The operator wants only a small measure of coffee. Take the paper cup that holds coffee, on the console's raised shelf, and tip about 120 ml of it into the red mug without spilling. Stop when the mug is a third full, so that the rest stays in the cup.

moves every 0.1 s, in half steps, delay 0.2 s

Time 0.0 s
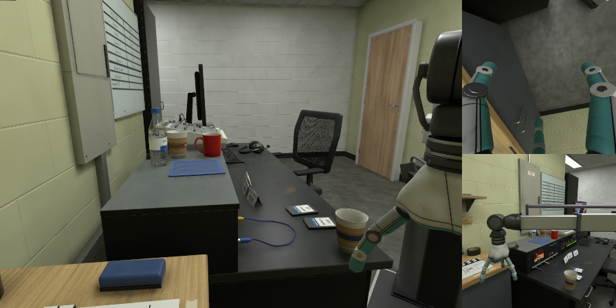C514 R560557313501600500579500438142t500418647i571541647m429541647e576495331

hold
R498500504498502502500t500504500i497498500m503498500
R496500508496506504500t500505500i496498500m504498500
R491498520490514508500i496498500m504498500
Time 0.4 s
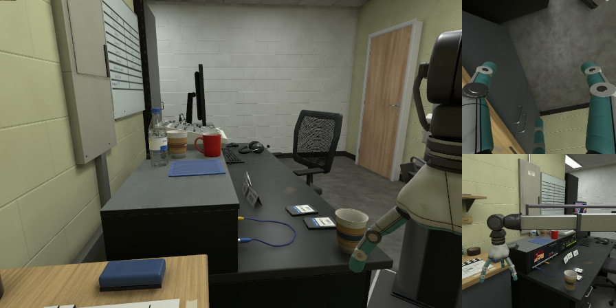C514 R560557313500600500578500437142t500421647i569540647m431540647e576495332

R485498531484520513500t500504500i496498500m504498500
R480494547479530517500t500503500i497498500m503498500
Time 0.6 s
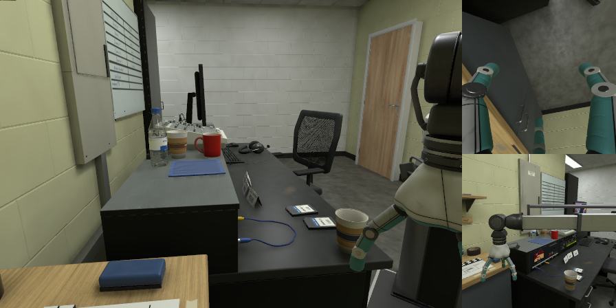C514 R559557316496600495574500432137t500423647i566538647m434538647e577495335

R476488559473540521500t500503500i497498500m503498500
R471480573467546523500t500503500
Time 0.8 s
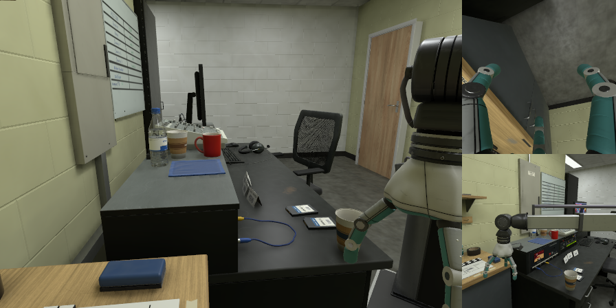C514 R556556321488599488565498424132t500426647i564537647m436537647e579495343

R465472583461552524500t500504501i493496501m507496501
R462466592457556522500t500499500i500500499m500500499
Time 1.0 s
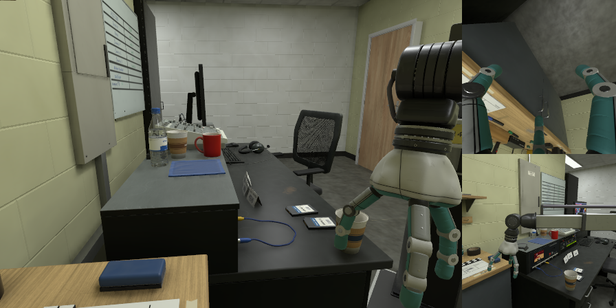C514 R552554329476595478550493414128t500428647i562536647m438536647e583495356

R462460596457556520500t500501500i498499500m502499500
R462456600457556518500t500499499i503502499m497502499
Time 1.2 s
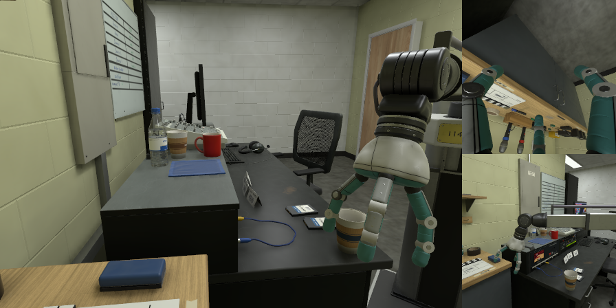C514 R548550338464588469532481407125t500428647i560535647m440535647e587495370

R460454604457556516500
R458454608454556512500
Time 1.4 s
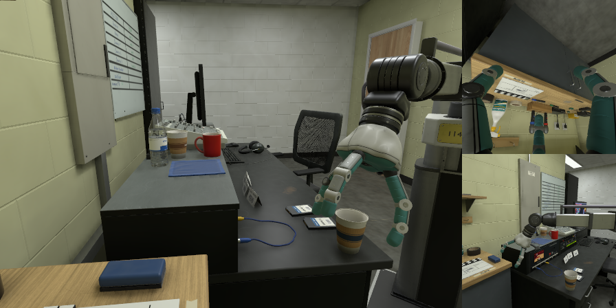C514 R544546346455582465518471406125t500429647i561535647m439535647e591495383

R456456612454556508500
R455462616454554504500
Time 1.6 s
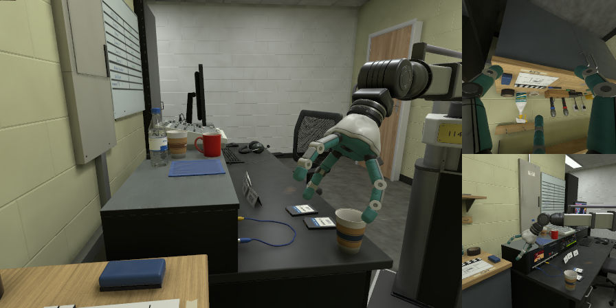C514 R538540361441572463496451413128t500428646i562536647m438536647e594495395

R455466618456552502500
R453472618458552498500
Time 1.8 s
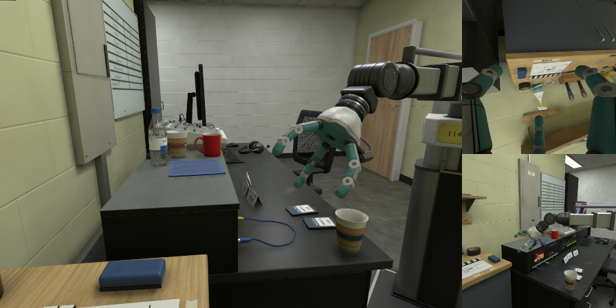C514 R534536371435567463484441421128t500428646i562536647m438536647e595495406

R453480620460552496500
R453488620462550492500
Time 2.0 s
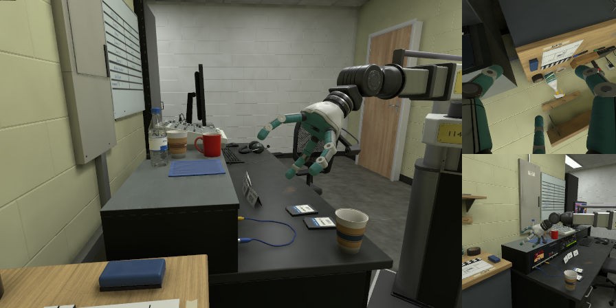C514 R528533383429562466469429437128t500428646i562536647m438536646e594495415

R453494620462550490500
R451496620462550490500
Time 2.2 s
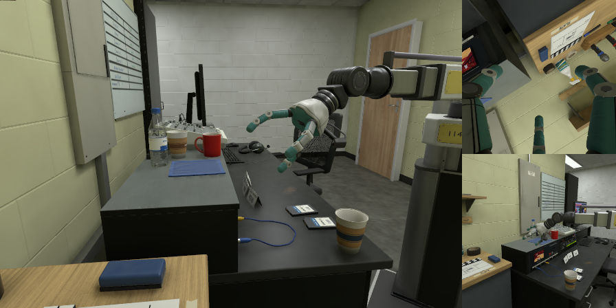C514 R522532400424559472453421460128t500428646i562536647m438536646e592495424

R449498620464548491500
R449498620464546493500
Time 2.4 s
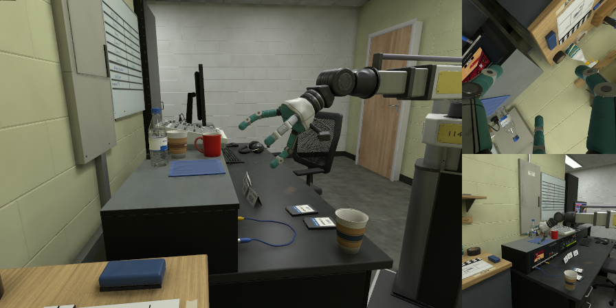C514 R517531410422559476446419476128t500428646i562536647m438536646e589495432

R449498620464546493500
R447498620464546495500
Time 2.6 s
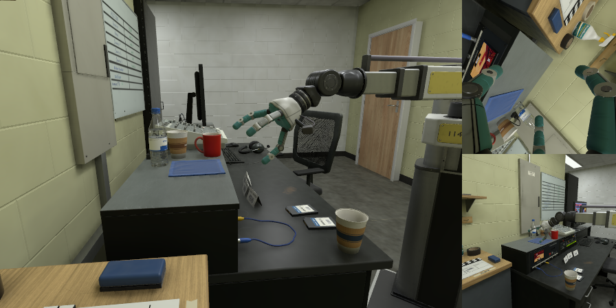C514 R510531426420558483441419502128t500428646i562536647m438536646e584495440

R445496618466544497500
R443496618466542499500
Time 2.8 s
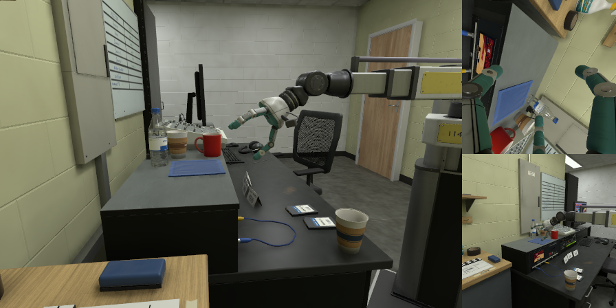C514 R504531439419558489441422523128t500428646i562536647m438536646e580495448

R441496616466542499500
R438496615468540501500
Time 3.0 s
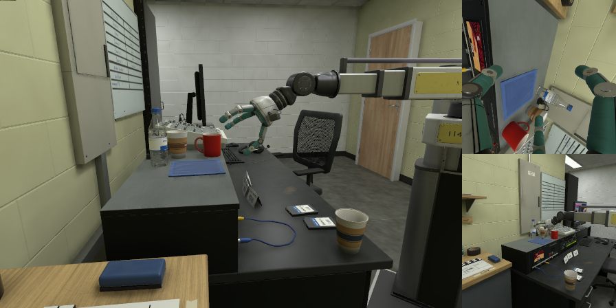C514 R498530452418557494446427542128t500428646i562536647m438536646e574495456

R436496613470538501500
R432498611470536501500
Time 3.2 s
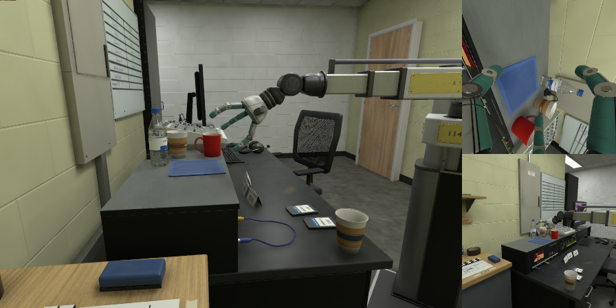C514 R493530462418557498452431554128t500428646i562536647m438536646e568495464

R428498609470534503500
R426498607472534503500
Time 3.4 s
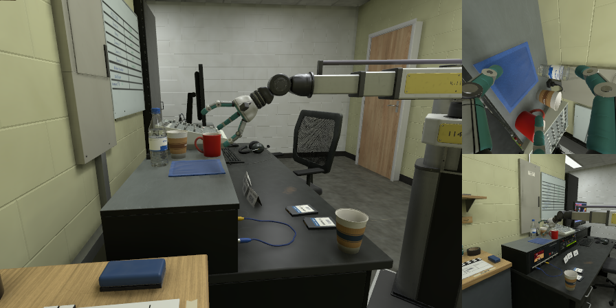C514 R485530474417556503460438568128t500428646i562536647m438536646e561495472

R424498607474532503500
R424500599478528503500
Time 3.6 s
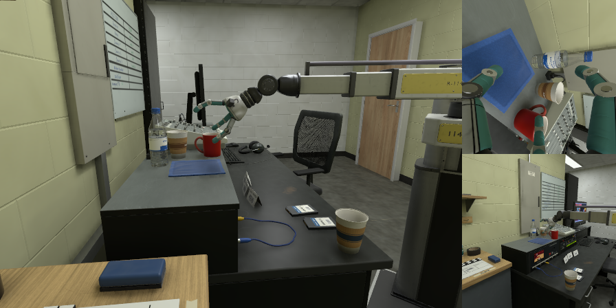C514 R475530489418556508473448581128t500428646i562536647m438536646e552495480

R424500591482522503500
R429498579486518503500
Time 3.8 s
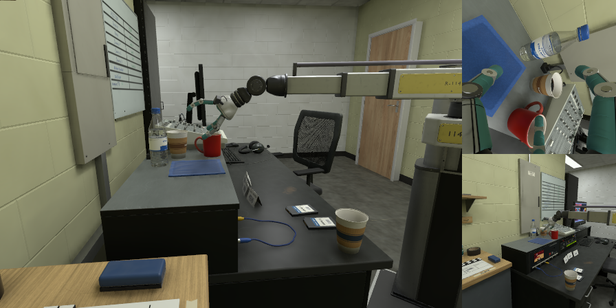C514 R468530497418556511479453586128t500428646i562536647m438536646e543495487

R439498566492512502500
R448498552498508502500
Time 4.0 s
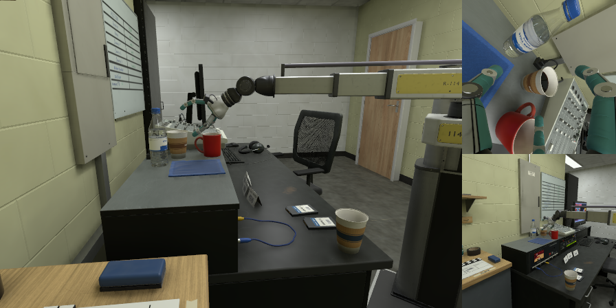C514 R460530506418556514486458589128t500428646i562536647m438536646e535495494

R458498542
R471500529500502500500
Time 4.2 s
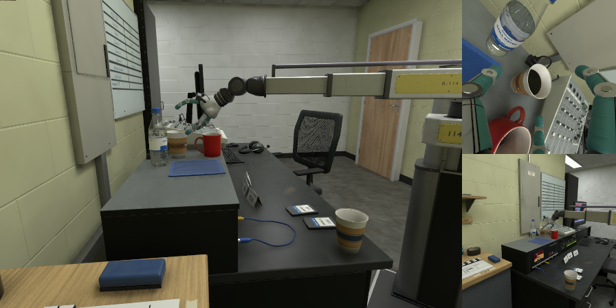C514 R454530512419556515489459590128t500428646i562536647m438536646e529495499

R483500517500502500500
R490500506
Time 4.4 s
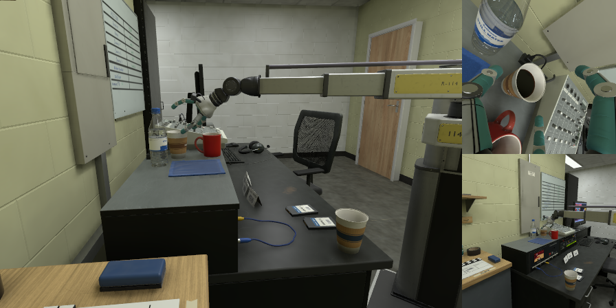C514 R451530515419556516489459591128t500428646i562536647m438536646e525495502

R496500502
hold
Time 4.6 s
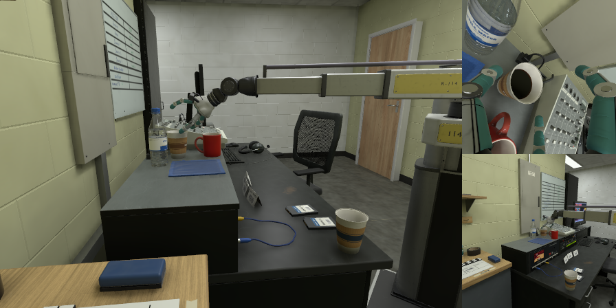C514 R450530516419556517490459591128t500428646i562536647m438536646e524495502

hold
hold
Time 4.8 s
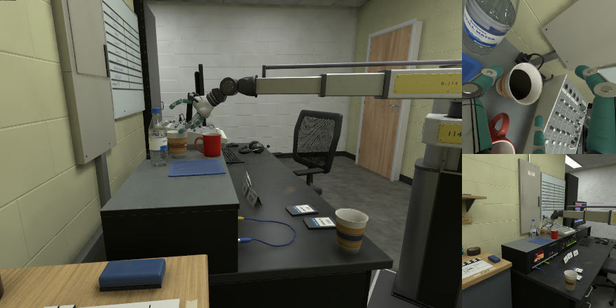C514 R450530517419556517490459591128t500428646i562536647m438536646e524495502

R498504500500500498500
R494508498500500494500
R490516498498500490500
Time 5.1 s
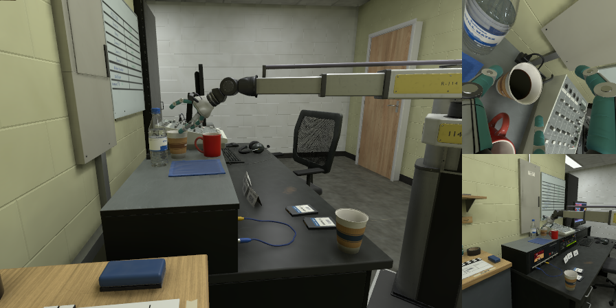C514 R450530517419557517490459591128t500428646i562536647m438536646e524495502

R486524499495500486500
R484532499495500480500
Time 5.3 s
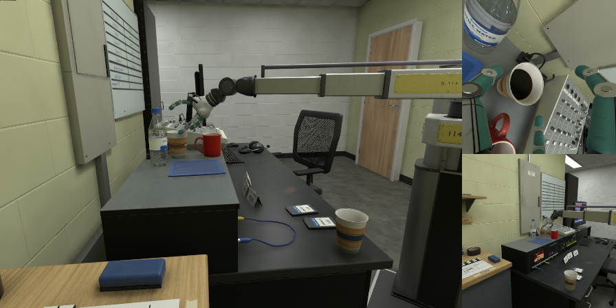C514 R449532516421559516488460591128t500428646i562536647m438536646e521495502

R482538499495500476500
R482538499495498474500
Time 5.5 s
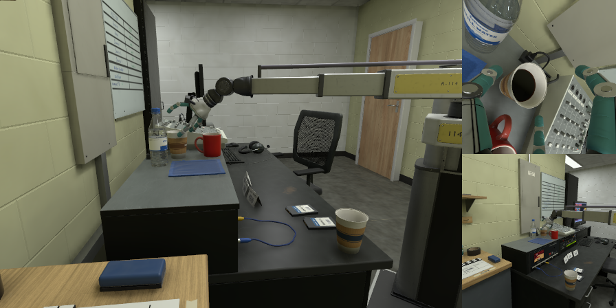C514 R447536516427567515485463592128t500428646i562536647m438536646e517495503

R484538499495498474500
R488536498495500472500
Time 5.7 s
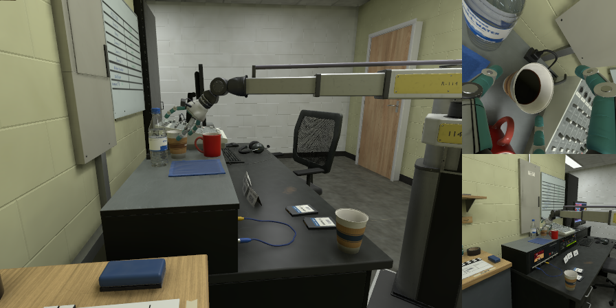C514 R445540516432572514482465592128t500428646i562536647m438536646e511495504

R490536498495500472500
R492532500495500472500
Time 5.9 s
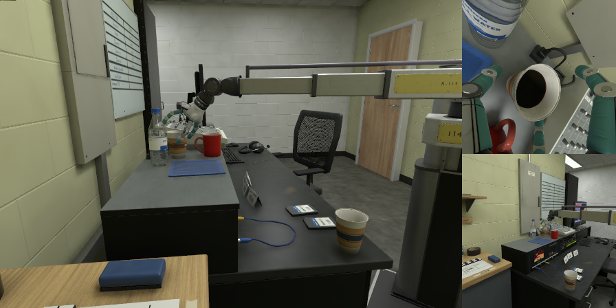C514 R444544516440579512478469593128t500428646i562536647m438536646e506495504

R494528500493500474500t500504500i498499500m502499500
R496524500495500476500t500503500
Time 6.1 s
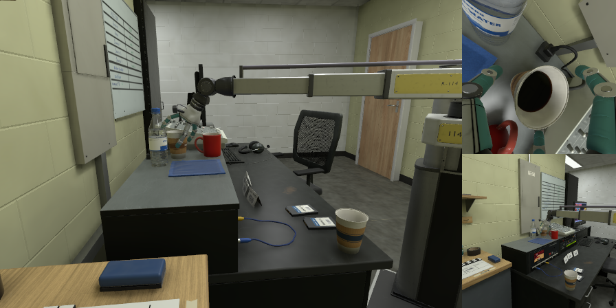C514 R443548516450586510475474593128t500428646i562536647m438536646e500495505

R496520502495500478500t500506501i494496502m506496502
R498518500495500480500t500501500i499499500m501499500
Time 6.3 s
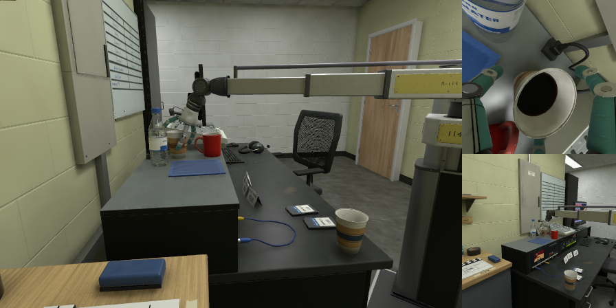C514 R443550516456589509473477594124t500430646i561535647m439535646e495495506

R498514500495500482500t500503500i497498500m503498500
R498512500497500484500i498499499m502499499
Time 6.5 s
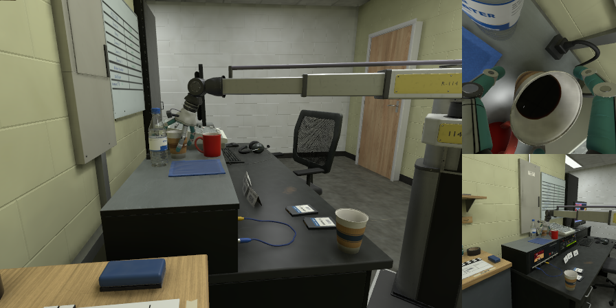C514 R443552516463592507471481594119t500433647i558534647m442534647e490495507

R498508500497500486500t500503500i497498500m503498500
R500506500498500490500t500503500i496498500m504498500
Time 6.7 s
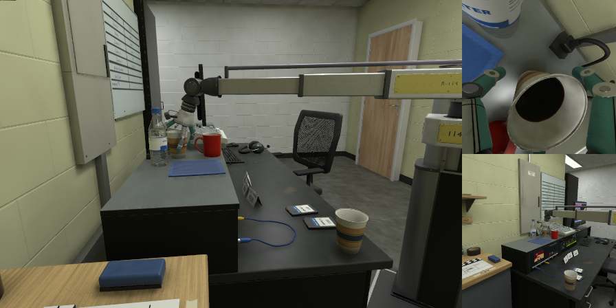C514 R443554516468595506470484594116t500434647i557533647m443533647e487495508

Rt500503500
R500500500500500498500t500503500
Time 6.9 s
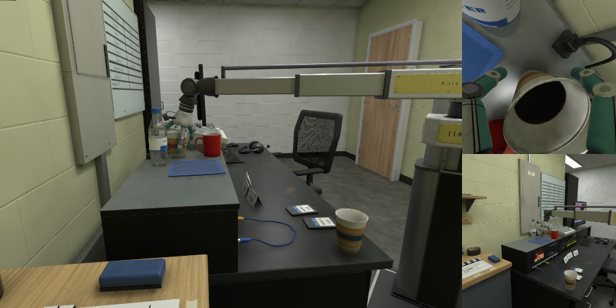C514 R443554516472596505470486594112t500435647i555532647m445532647e485495509

R500500500t500499500
Rt500503500i494496500m506496500
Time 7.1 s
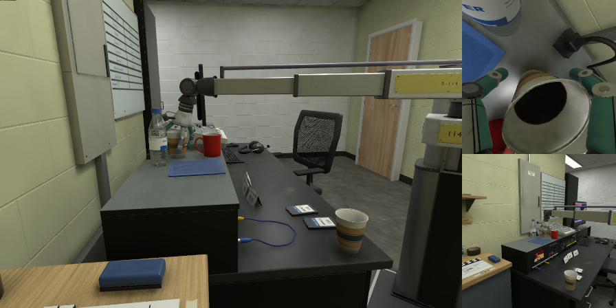C514 R443554516473596505470486594108t500437647i554531647m446531647e484495509

Rt500501500i499499500m501499500
Rt500504500i497498500m503498500
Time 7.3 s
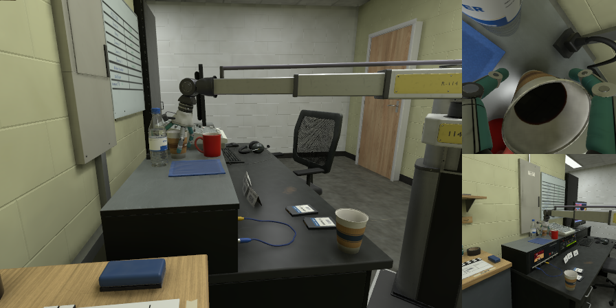C514 R443554516473596505470486594106t500437647i552530647m448530647e484495509

Rt500504500i496498500m504498500
Rt500504500i496498500m504498500
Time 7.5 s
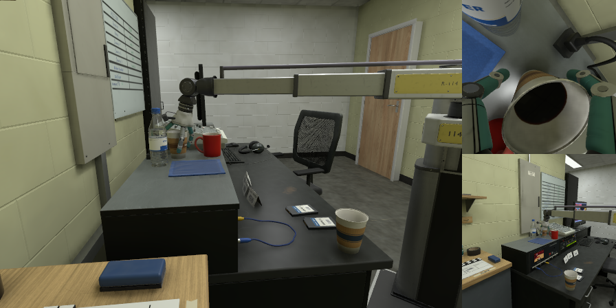C514 R443554516473596505470486594103t500439647i551529647m449529647e484495509

Rt500503500i496498500m504498500
Rt500503500i496498500m504498500
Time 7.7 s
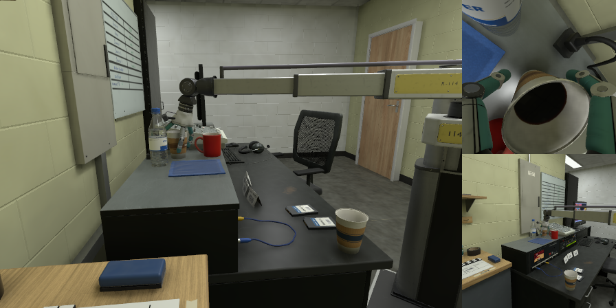C514 R443554516473596505470486594096t500442647i548528647m452528647e484495509

Rt500503500i496498500m504498500
R500500500t500503500i496498500m504498500
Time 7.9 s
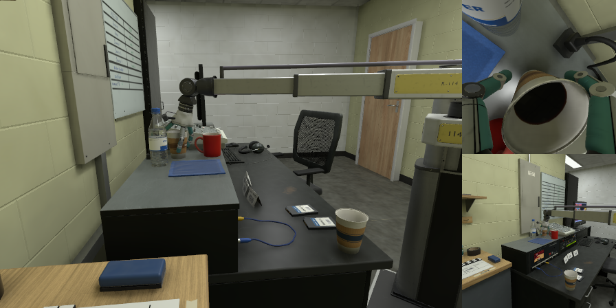C514 R443554516473596505470486594091t500444647i546526647m455526647e484495509

Rt500503500i501500500m504498500
Rt500504500m504497500
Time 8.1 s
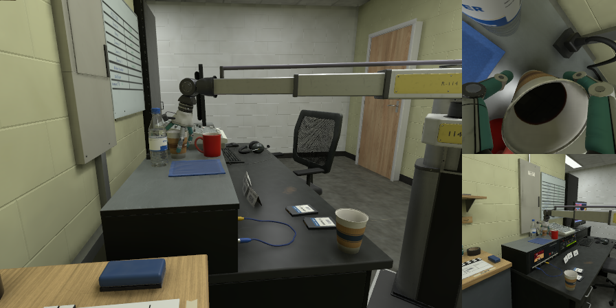C514 R443554516473596505470486594087t500446647i544526647m457525647e484495509

Rt500504500m504497500
Rt500505500m504497500
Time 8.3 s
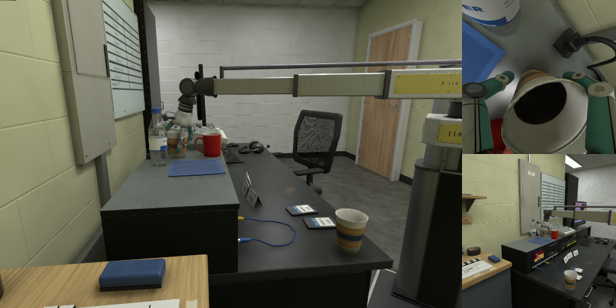C514 R443554516473596505470486594085t500448647i546526647m459524647e484495509

Rt500505500m504498500
Rt500505500m505498500
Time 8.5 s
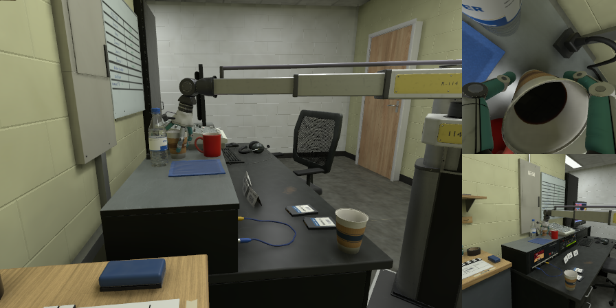C514 R443554516473596505470486594083t500450647i546526647m460523647e484495509

Rt500505500m500500499
Rt500505500m499501500
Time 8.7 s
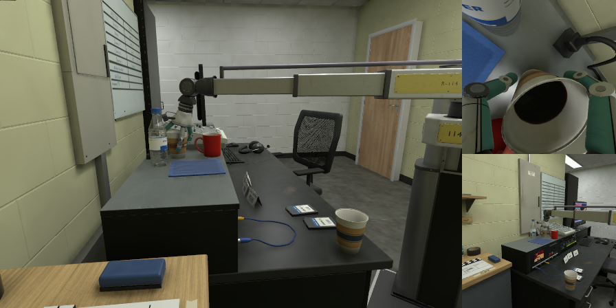C514 R443554516473596505469486594079t500454647i547526647m462522647e484495509

Rt500505500
Rt500501500i498499500m502499500
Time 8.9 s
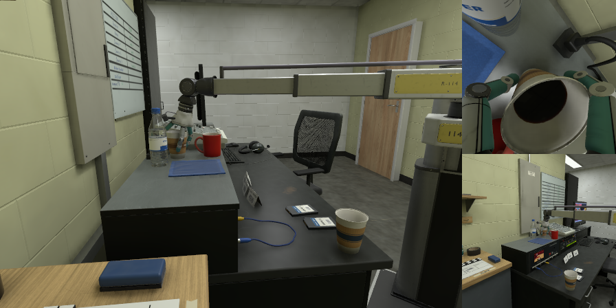C514 R443554516473596505469486594078t500457647i547527647m462522647e484495509

Rt500503499i492496500m507496499
Rt500505499i489494499m510494498
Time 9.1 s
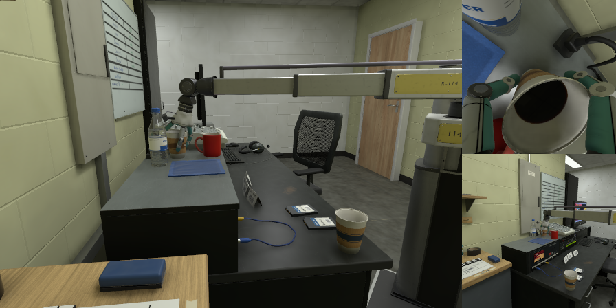C514 R443554516473596505470486594078t500458647i547527647m461522647e484495509

hold
Rt500506499i495497500
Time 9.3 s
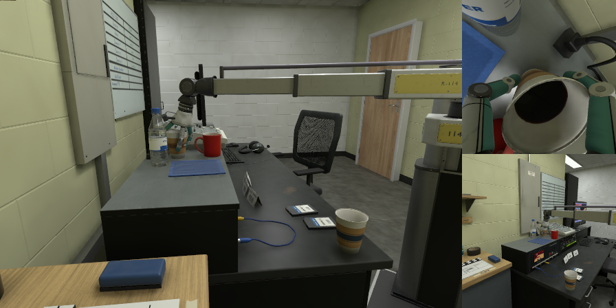C514 R443554516473596505470486594072t500458646i542524646m463521647e484495509

hold
Ri498499501
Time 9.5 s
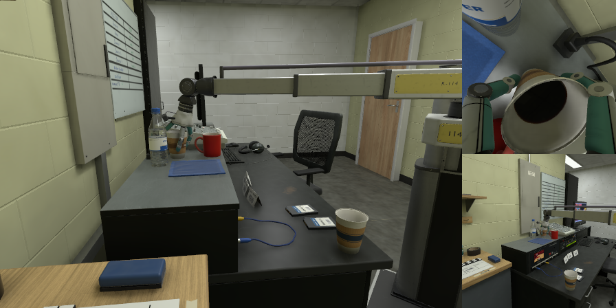C514 R443554516473596505470486594071t500458647i541523645m463521647e484495509

hold
hold
R500494500
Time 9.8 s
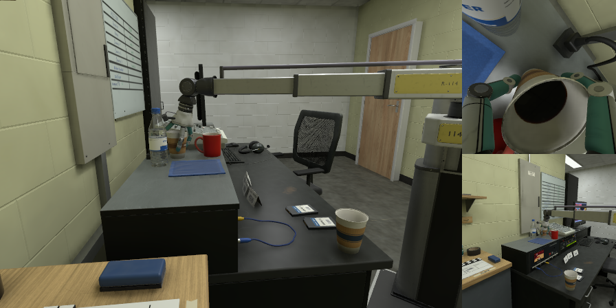C514 R443554516473596505470486594072t500459646i542524646m463521647e484495509

R500482500i496497500m508495498e498482500
R500470500e498472500
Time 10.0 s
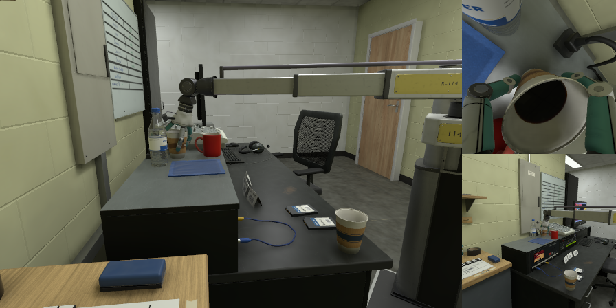C514 R443554516473596505469486594072t500459646i542524646m463521647e484495509

R500470500e498470500
R500480500e498482500
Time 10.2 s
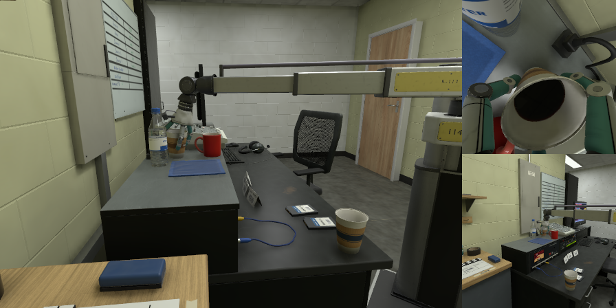C514 R443550516473596505470486594070t500459646i541523646m465521646e484492509

hold
Ri498499500m506494499
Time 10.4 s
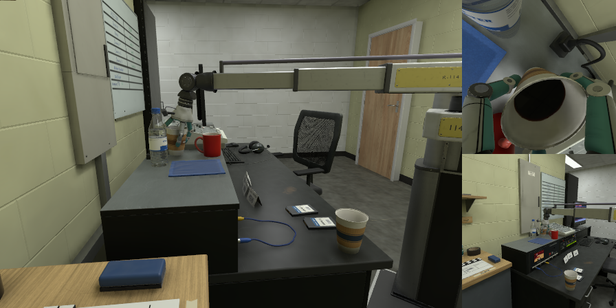C514 R443549516473596505470486594070t500459646i541523646m465520646e484490509

hold
hold
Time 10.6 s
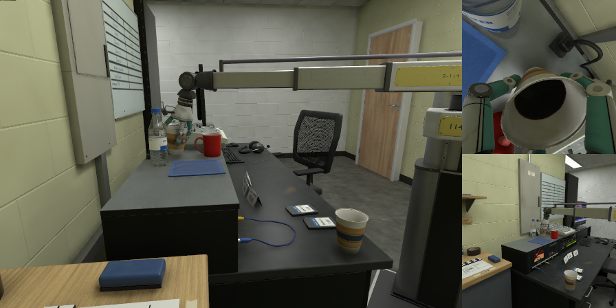C514 R443549516473596505470486594070t500459646i541523646m465520646e484490509

R502498498500502500500
R500498496500506500500
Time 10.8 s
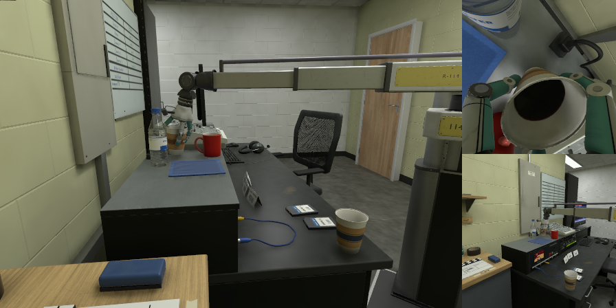C514 R443549516473596505470486594069t500459646i541523646m465520646e484490509

R500498494498510498500
R502500490496514498500
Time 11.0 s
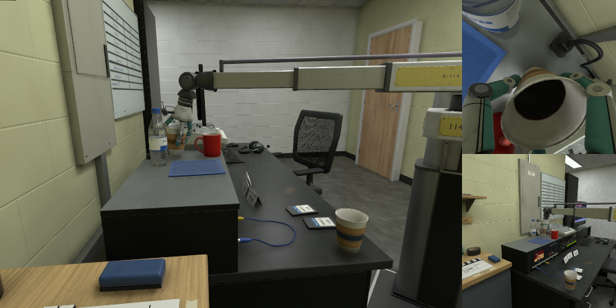C514 R443549515473596506472487595069t500459646i541523646m465519646e484490508

R505502486494520498500
R509502482490524496500
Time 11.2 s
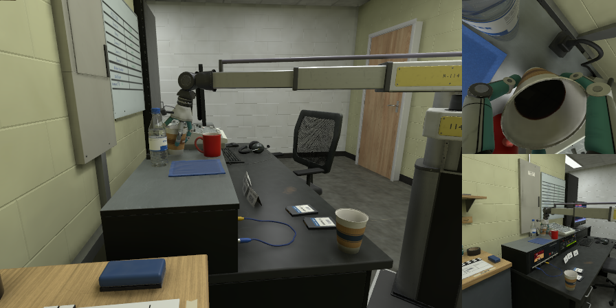C514 R443549514474597506478489597069t500459646i541523646m465519646e483489507

R509502480486528497500t500506499i499498500m505495499
R511500478482530499500
